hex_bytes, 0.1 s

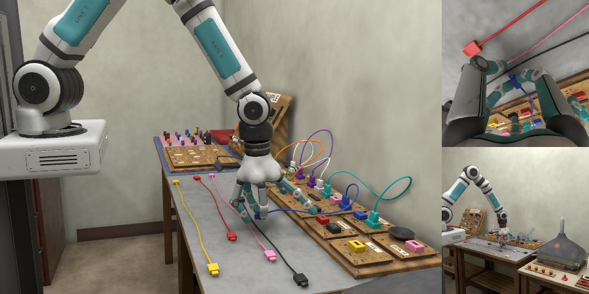R 96 336 782, 9 100 3, 95 -10 31, 158, tips 0 -37 147, 11 0 141, 69 95 129, -69 95 129, -10 0 140. Base. Camera 373, 0 22 98, 100 0 0

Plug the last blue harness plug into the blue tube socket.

7FC824852800800800000800800800800800800800800800800800800800800800800800800
